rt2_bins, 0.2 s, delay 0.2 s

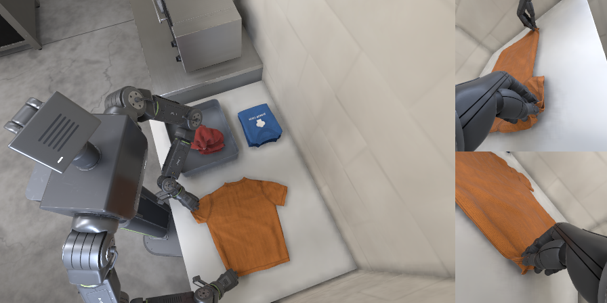R 402 -275 27, 11 8 -99, 76 63 14, 0, tips 13 39 105, 19 46 107, 3 40 105, -11 38 103, -23 39 92. L 211 -6 24, 8 -4 -100, -84 53 -9, 0, tips 12 -39 104, 19 -47 106, 3 -44 106, -10 -39 102, -23 -40 92. Base. Camera 448 -218 1208, -7 39 -92, 100 5 -5

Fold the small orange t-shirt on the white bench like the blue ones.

0 120 127 128 128 128 128 255 128 128 128 128 128 128 128 128 128 128 128 128 128 128 128 126 129 128 128 128 128 255 128 128 128 128 128 128 128 128 128 128 128 128 128 128 128 128 128 128
